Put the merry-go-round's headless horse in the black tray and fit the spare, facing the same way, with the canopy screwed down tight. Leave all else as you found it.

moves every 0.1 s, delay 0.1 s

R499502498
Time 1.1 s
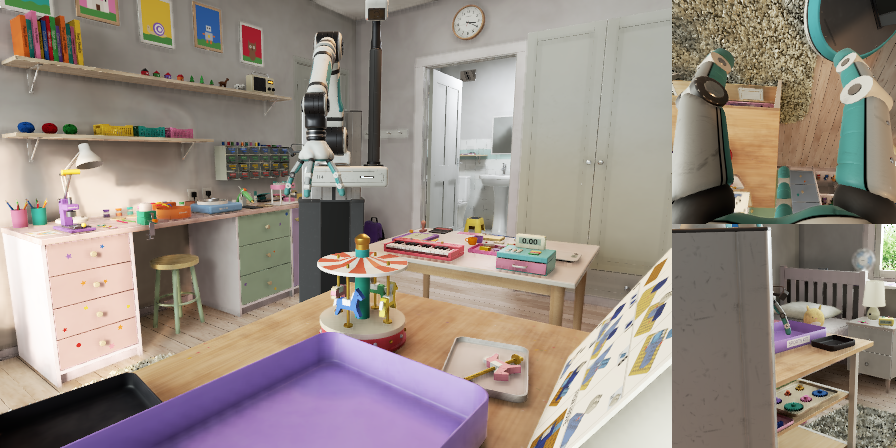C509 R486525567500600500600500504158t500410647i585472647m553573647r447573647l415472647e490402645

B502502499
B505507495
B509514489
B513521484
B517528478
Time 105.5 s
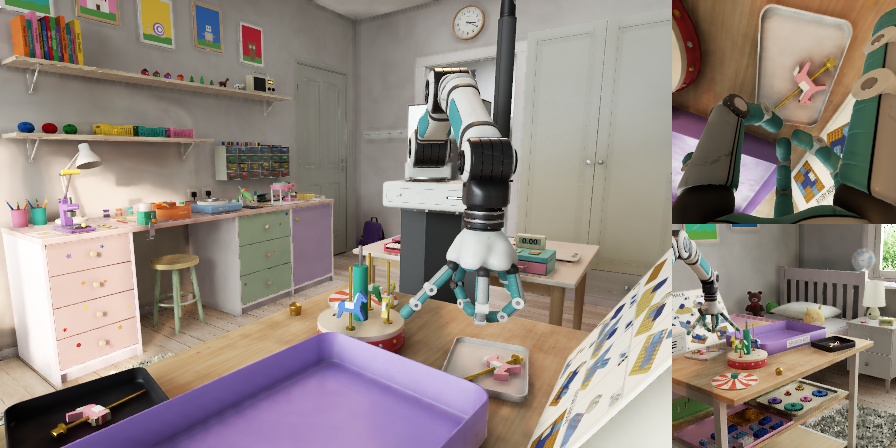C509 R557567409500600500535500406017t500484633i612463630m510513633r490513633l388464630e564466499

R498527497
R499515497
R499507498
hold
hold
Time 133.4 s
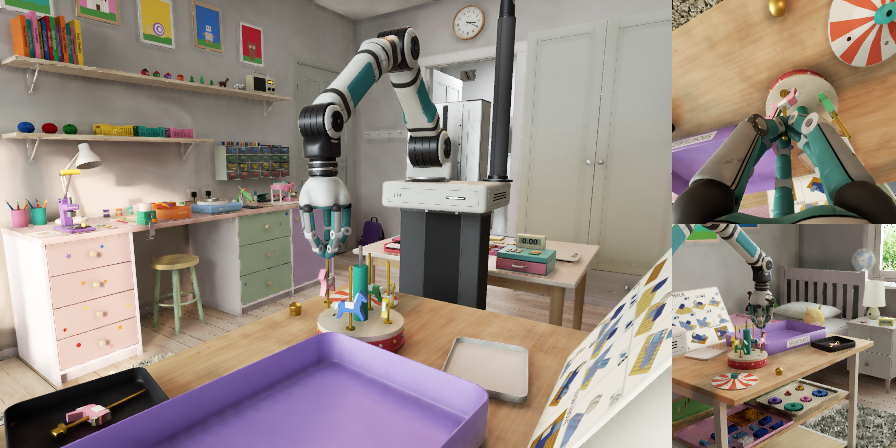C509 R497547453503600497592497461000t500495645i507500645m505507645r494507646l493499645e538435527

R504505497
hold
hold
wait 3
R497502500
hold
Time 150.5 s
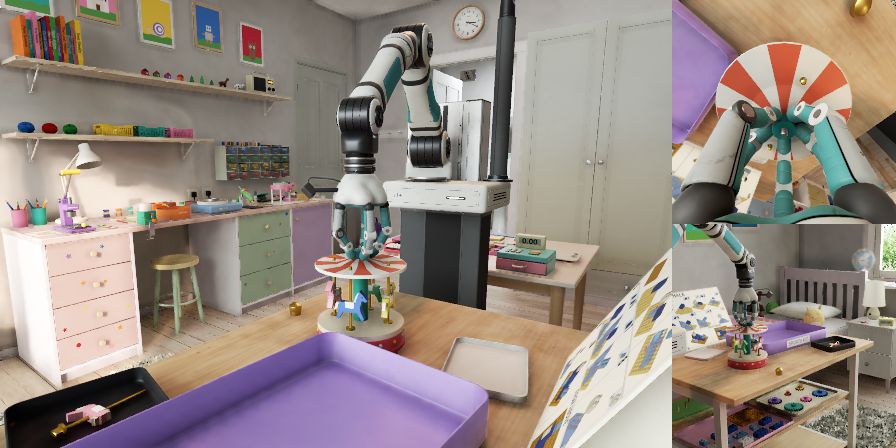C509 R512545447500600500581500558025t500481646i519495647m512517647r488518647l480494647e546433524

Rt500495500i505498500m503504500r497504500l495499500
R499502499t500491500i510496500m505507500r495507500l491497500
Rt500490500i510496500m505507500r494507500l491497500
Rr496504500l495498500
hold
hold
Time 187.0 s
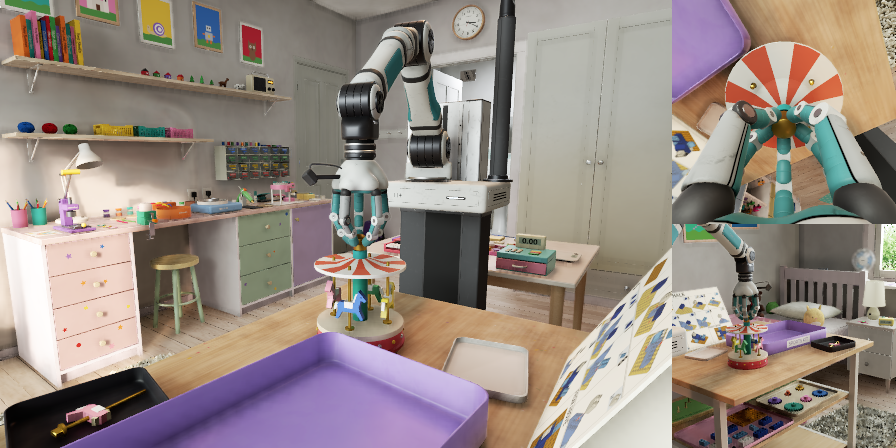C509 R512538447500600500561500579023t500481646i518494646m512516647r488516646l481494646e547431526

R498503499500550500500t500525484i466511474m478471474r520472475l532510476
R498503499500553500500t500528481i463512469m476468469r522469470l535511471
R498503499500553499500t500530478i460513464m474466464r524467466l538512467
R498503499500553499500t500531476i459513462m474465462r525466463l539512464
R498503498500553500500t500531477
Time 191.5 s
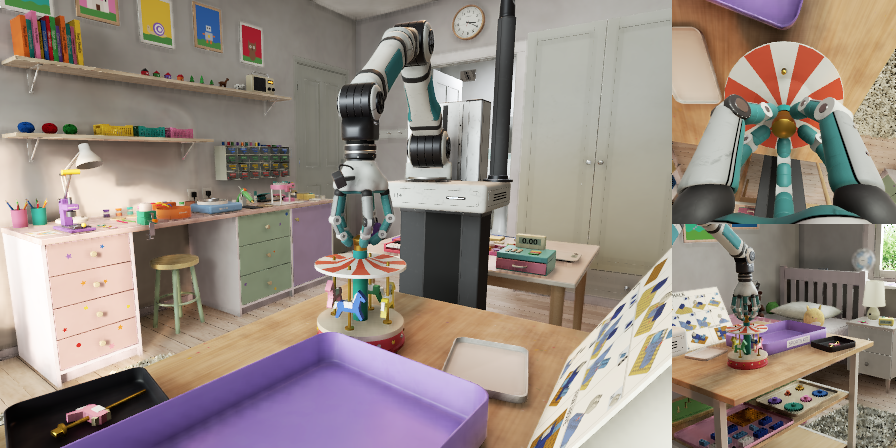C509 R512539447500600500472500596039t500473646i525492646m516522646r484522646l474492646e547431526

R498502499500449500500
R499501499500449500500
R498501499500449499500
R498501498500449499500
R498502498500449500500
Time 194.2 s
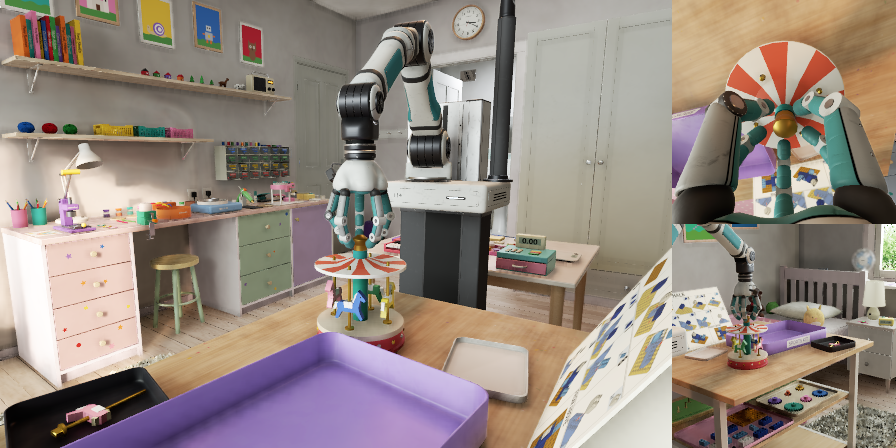C509 R512539447500600500594500465046t500469647i530490646m518525646r482525647l471491647e547431526

Rt500505500i495502500m496495500r504495500l505502500
Rt500505500i494502500m496495500r504495500l505501500
Rt500505500i494502500m497495500r504495500l505501500
Rt500505500i494502500m496495500r504495500l505502500
Rt500505500i494502499m499499499r504495499l505502500
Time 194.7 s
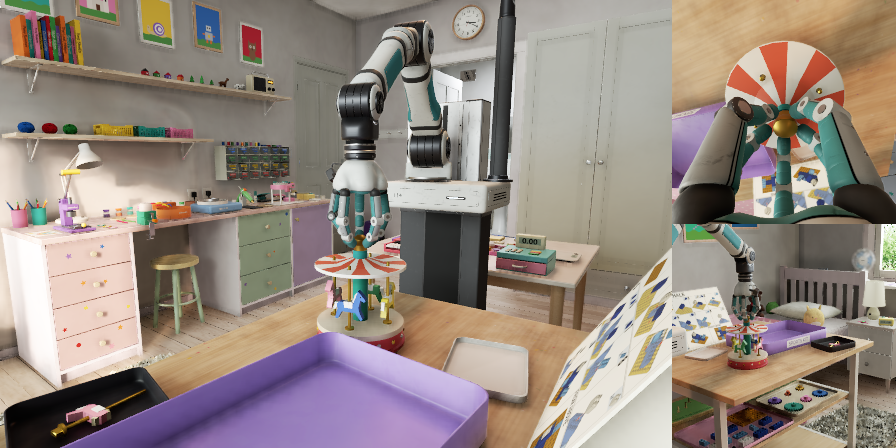C509 R512538447500600500593500464029t500477647i522493647m514519647r487518647l478493647e547431526

Rt500505500i499501499r501499499l506502500
Rt500506497i490504495m493490495r507491495l509503496
R499502499t500518488i472509481m482475482r518476481l525508482
Rt500523484i465511474m478469474r522470473l532510474
Ri466511475m479471475r521472474
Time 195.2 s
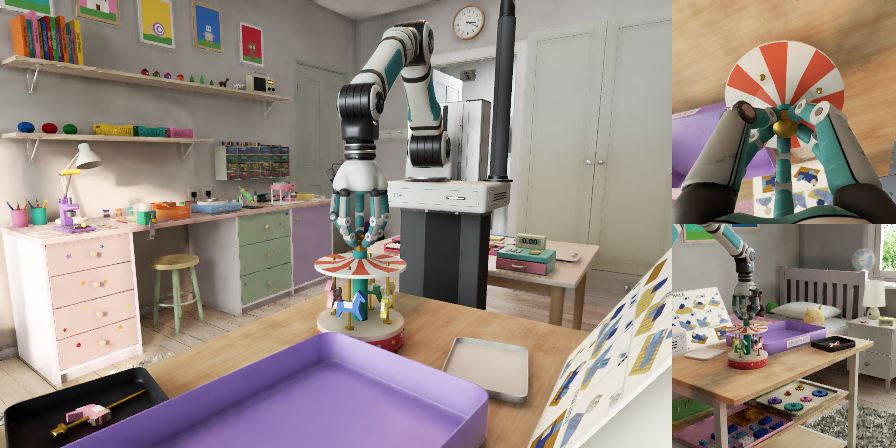C509 R512539447500600500593500464023t500481646i519493647m513516647r488515647l483494647e547431526

R499504499i467512476m479472476r521473475l530510476
R499507499500503499500
R499508500500520499500t500524485i466512474m478471474r522472474l532510475
R499508500501539500500t500526482i462513470m476468470r524469469l535511471
R499508499501548500500t500529479i459514465m474465465r526466464l538512466
R499508499501550500500t500530477i458514462m473464462r527465461l540513463
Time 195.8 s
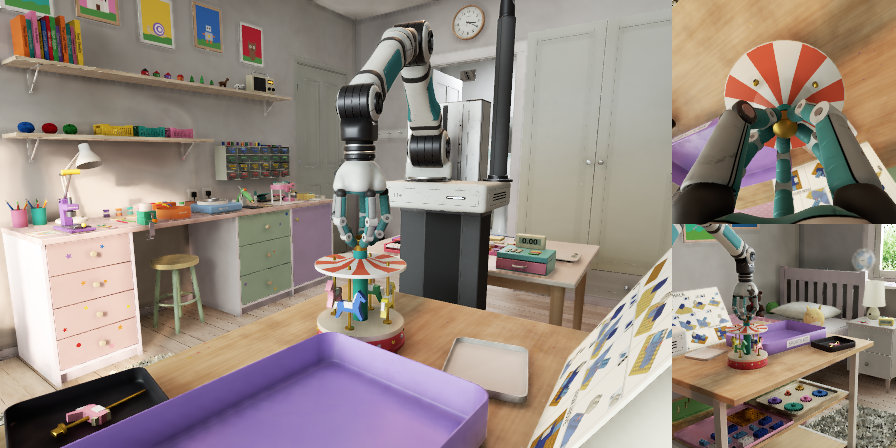C509 R512539447500600500580500440022t500482646i519493646m512516646r488515647l483495646e546431526

R499508499500550500500r527466462
R499508499500550500500
R499508499500550500500
R499507499501550500500
R499507499501550499500
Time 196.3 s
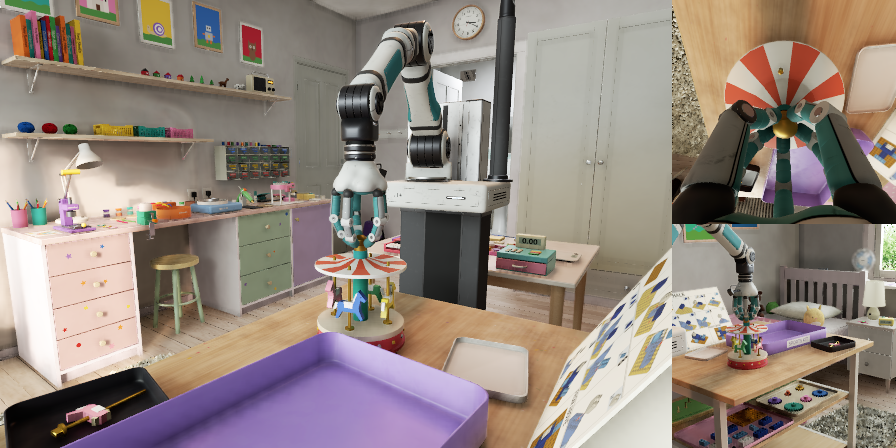C509 R512539447500600500501500400022t500482645i519493646m512516646r488515646l483495646e546431526

R499508499500551499500
R499508499500551500500
R499508499501550500500
R499508499501550500500
R498507499501550500500
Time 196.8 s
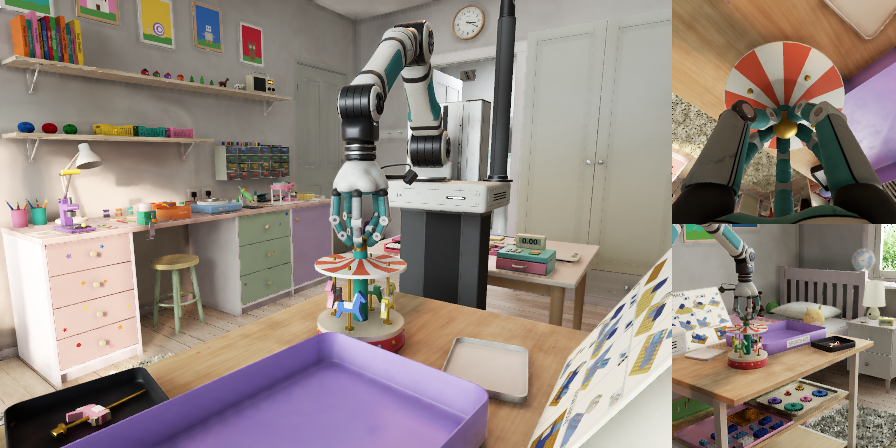C509 R512539447500600499421500439022t500482645i519493646m512516646r488515646l483495646e546431526

R498507499501550499500
R498508499500549499500t500530478i459516463m472466463r527466463l540511464
R498508500500542500500
R498507500501534500500
R498507500501530499500
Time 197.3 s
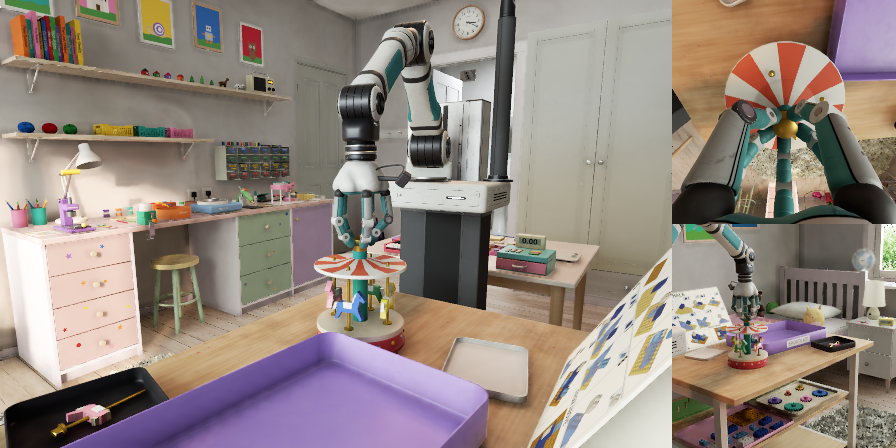C509 R512539447500600499402500520022t500482645i519493646m513516646r489515646l483495646e547431526

R498507500501527499500
R498507500501517499500
R499507500501507499500m470466463l540508464
hold
hold
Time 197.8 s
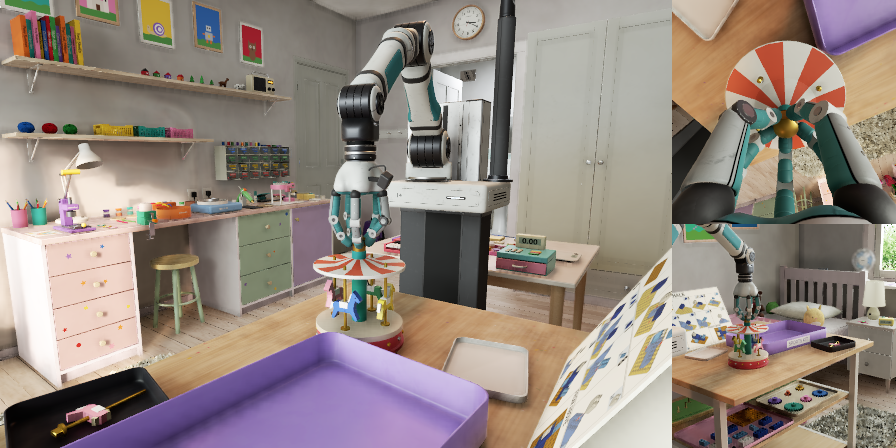C509 R512539447500600500415500553022t500482645i519492646m514515646r491516646l484496646e546431525

R499509500i459519462m469467462
R499511500
R499512501
R499513501501502499500i458516462m472465462r524464462l539511464
R499513500501507499500
R499513500501513499500
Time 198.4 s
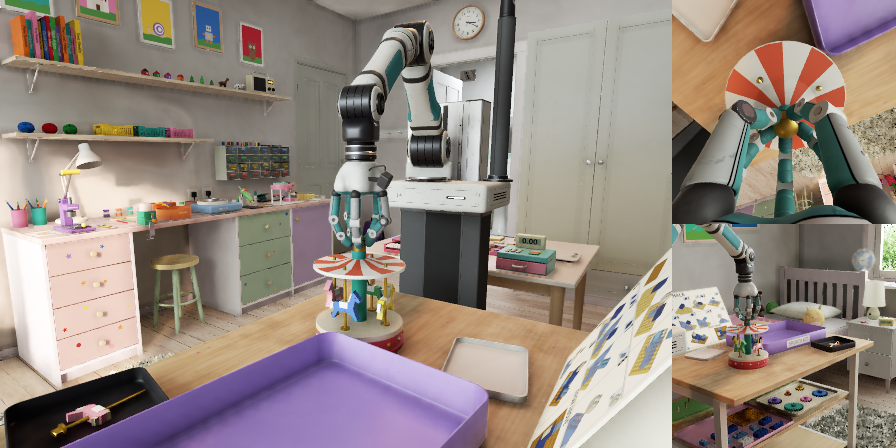C509 R512539447499600499416500555022t500482645i519491646m515515646r491516646l484497645e547431525

R499513500501516499500
R499513500501516499500
R498513500501510499500
hold
Rr520462463l539506465
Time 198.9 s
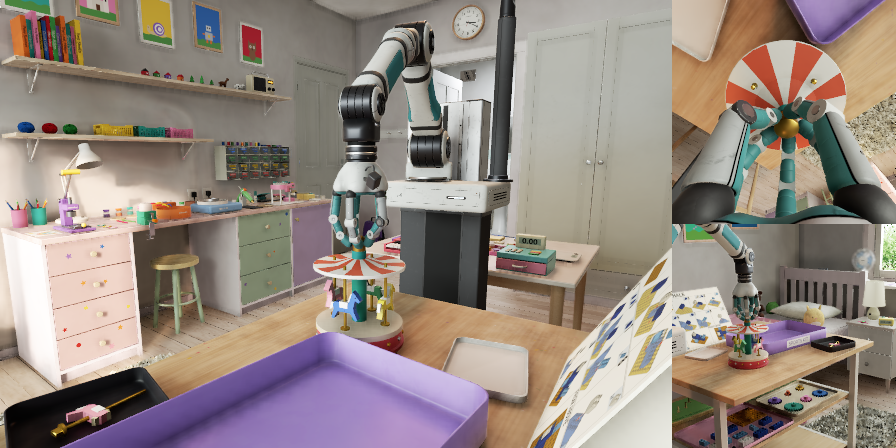C509 R512539447499600499430500571023t500482645i518488646m518513646r495518645l484499645e547431526

hold
R498513500502502499500
R498513500502509499500
R498513500501516499500
R498512500501519498500
R498512501501518498500
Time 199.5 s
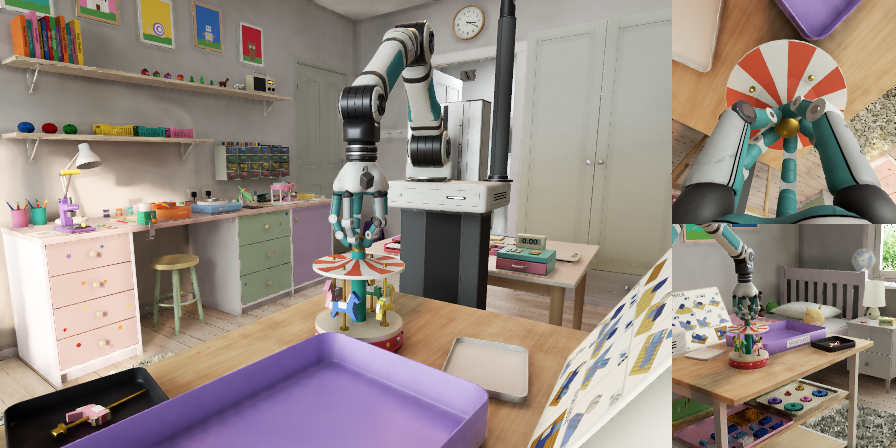C509 R512539447499600499441501581023t500482645i517486646m520511646r498518645l485501644e547431525

R498512501502512499500
Rr514461465l536502467
hold
hold
R498512501502508499500
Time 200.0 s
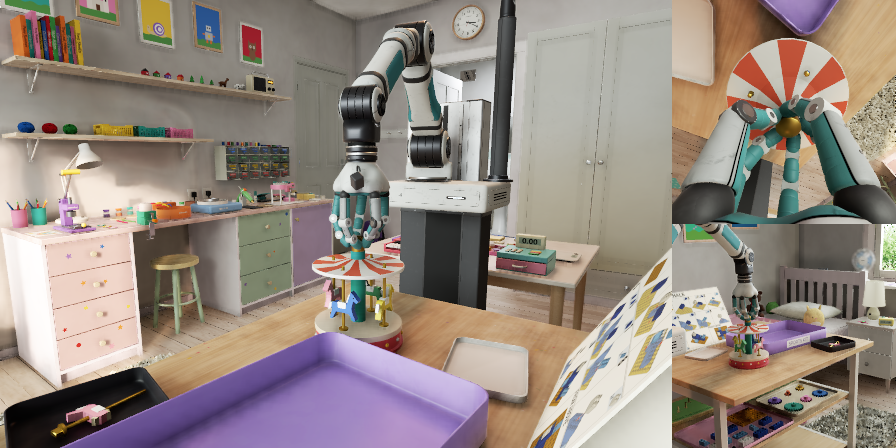C509 R512539447499600498453501588024t500483645i516484646m523508645r501519644l487503643e547431526

R498512501502516499500
R497511501502519498500
R497511501502518498500
R497511501502512499500i462525464l533499471
R498510502i463526464m458476465r506461468l531497472
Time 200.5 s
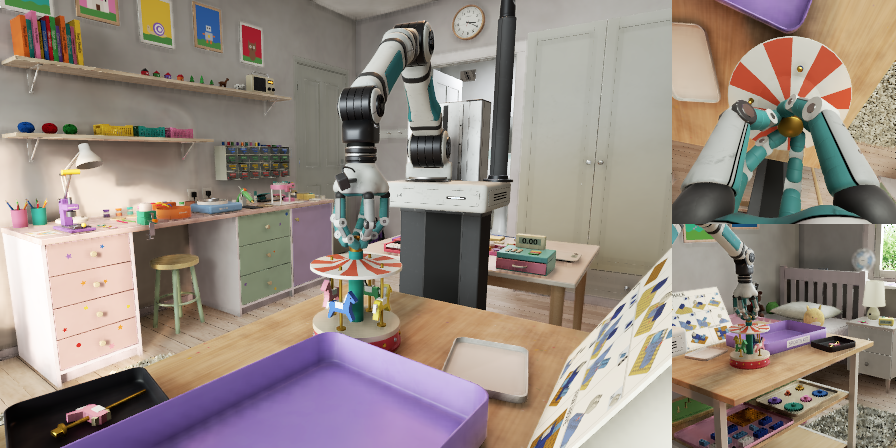C509 R512540446499600498477502597027t500484644i513481644m528504644r508519642l491506640e546431526

Rt500527480i464527465r504461469l530496474
hold
R498510501503502499500
R498510501503508498500t500527481i465528465m456478465
R498510501502515498500
R498510502502519499500i466529465m455478465r502460470l529494475
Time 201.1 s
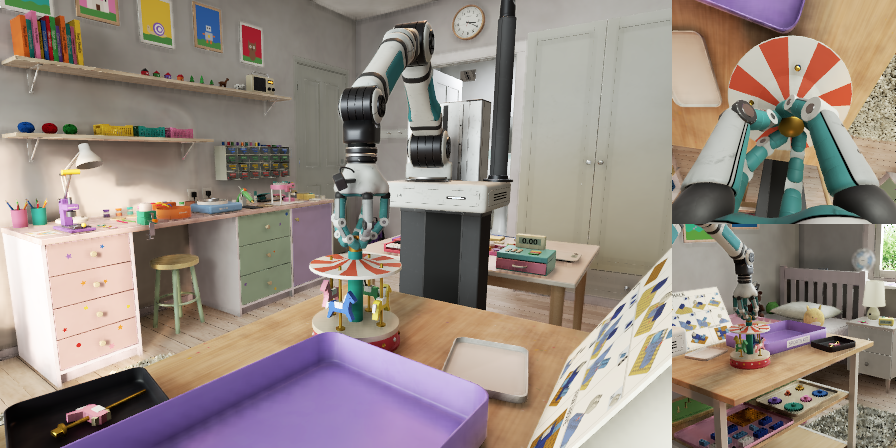C509 R512540446499600498483502599028t500484643i512481644m529504643r510519641l492507640e547431525

R499509502502518499500i467529466m455479466r501459470l529492476
R499509502502512498500m454481466l528490477
hold
Rt501526481i468530466m453482466r498458470l528488477
hold
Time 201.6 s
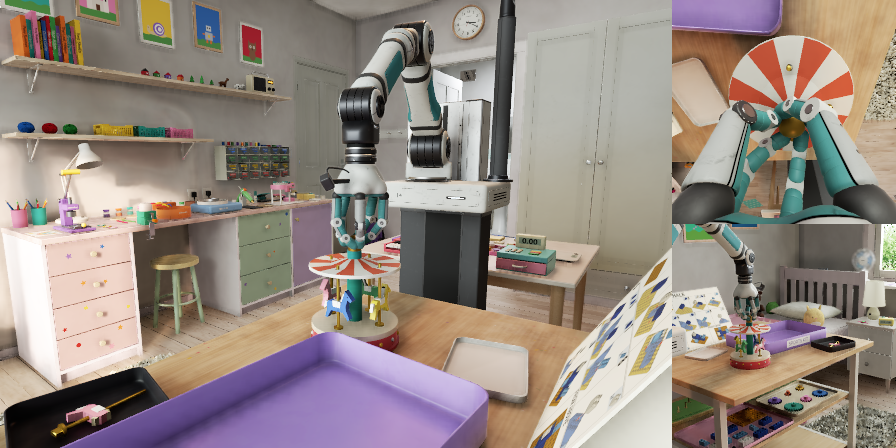C509 R512540447499600498506502600028t500485643i511481644m529502642r512519640l494509639e546431526

R499509501502500499500t501520487i471524474m460479470r500464477l524492482
R499509501502497499500t500507496i489508494m485491493r502487493l508498495
R499509501503494498500t500499500i500501500m500500501r500501500l499500500
Ri500501500m500501500
R499509501502499499500i500501500r499500500
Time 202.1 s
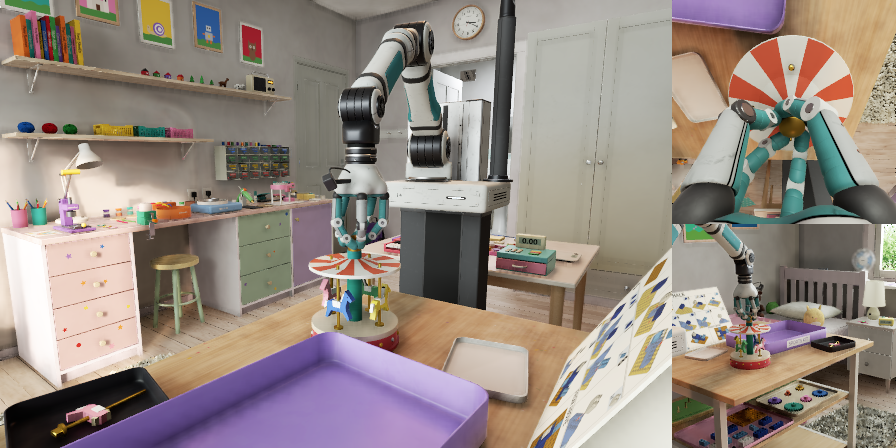C509 R512540447499600499500501600032t500483643i512480644m531503643r512521641l492510639e546431526

R499507501501500499500t500500499i500501499m500500499r499500500l499498500
Rt500498499i501501499m501501499r497501500l497497500
R498499499t500492501i507501500m499509501r488504502l488493503
R498495499t500487503i512502501m496517502r483509504l480486506
R498490499t500484503i516506502m494521503r479509505l480485506
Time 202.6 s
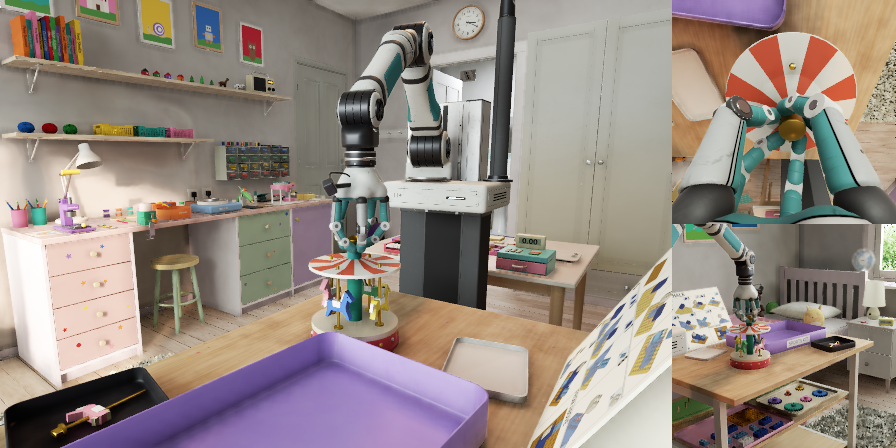C509 R512541447500600500500500600036t500478644i517480644m531509644r504523642l485505640e546432525

R499486499t500486502i517504502m498520502r482509504l483487505
R499481500i514507501m496512501r486504502
R500477502t500497501i507504501m497505501r490501501l494496501
R503476510i502503500r493499500
R507479519
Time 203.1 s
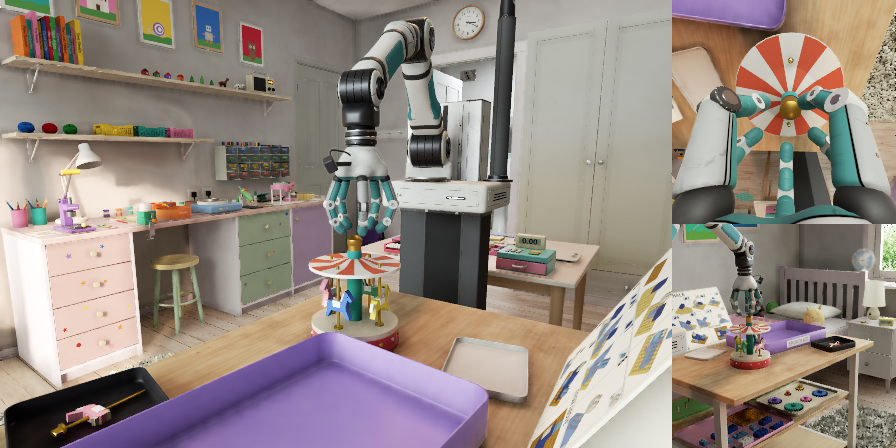C509 R513531448500600500500500600060t500462647i537488647m523531647r480531647l465489646e548429528

R511483528i499500500l499499500
R514488533
R514490533
R513491530
R509494522
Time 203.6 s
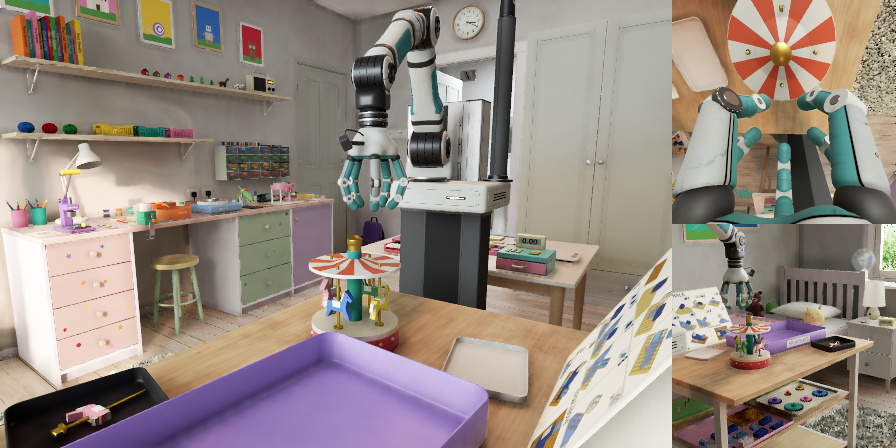C509 R520522464500600500500500600060t500462647i536488647m523531647r478531646l464488646e554417542

R505497514
R502500506
hold
hold
R498501499
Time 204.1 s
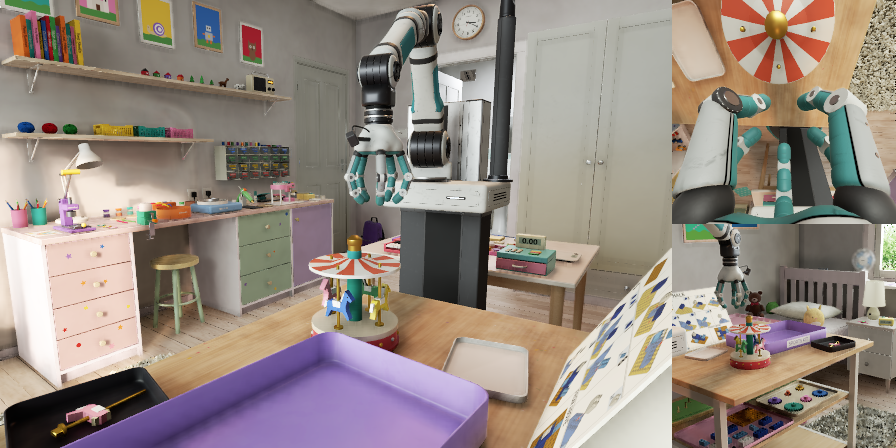C509 R523521470500600500500500600060t500462647i536488647m523531647r478531646l464488646e557414549

hold
hold
hold
hold
hold
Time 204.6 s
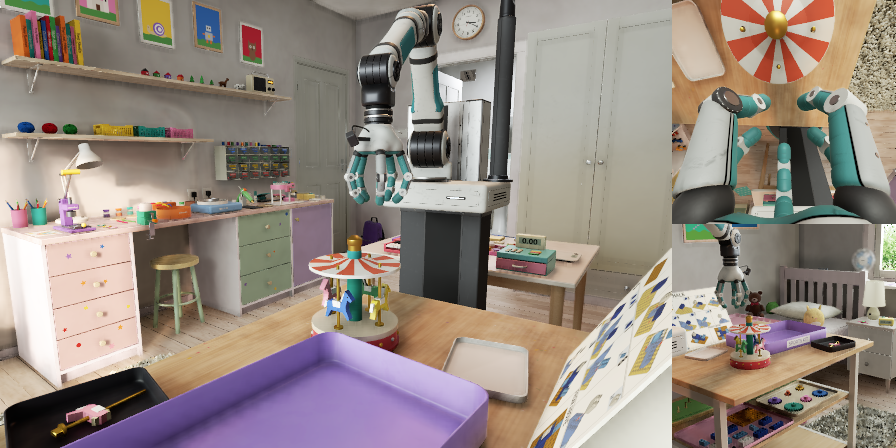C509 R523521470500600500500500600060t500462647i536488647m523531647r478531646l464488646e557414549

hold
hold
hold
hold
hold
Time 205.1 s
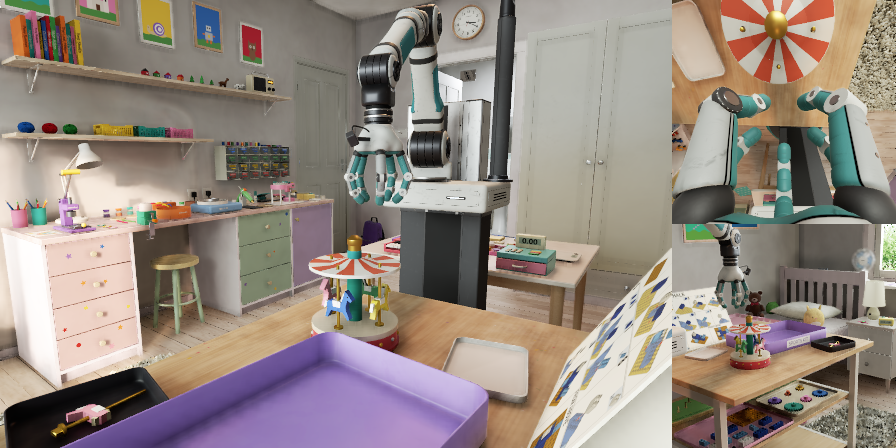C509 R523521470500600500500500600060t500462647i536488647m523531647r478531646l464488646e557414549

done
